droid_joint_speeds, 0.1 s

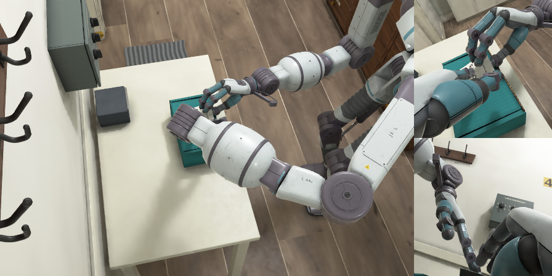R joints 13 3 -25 109 8 1 3, 640 94 134, 78 49 -40, 44 4 90, 18, tips 21 39 153, 30 77 155, 6 77 155. L joints 81 49 -69 91 93 -78 -38, 671 242 136, -22 22 -95, -19 95 26, 57, tips 88 -108 106, 47 -178 118, 7 -194 121. Torso joints 508. Base. Camera 713 953 1331, -4 -53 -85, -100 6 1

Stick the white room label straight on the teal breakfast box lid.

[0.02, -0.03, 0.01, 0.06, -0.01, -0.10, -0.01, 0.85, 0.000, 0.000, 0.000, 0.000, 0.000, 0.000, 0.000, 0.000, 0.000, 0.03, 0.03, 0.03, -0.03, 0.04, -0.05, -0.05, 0.52, 0.000, 0.000, 0.000, 0.000, 0.000, 0.000, 0.000, 0.000, 0.000, 0.000, 0.000, 0.000, 0.00]
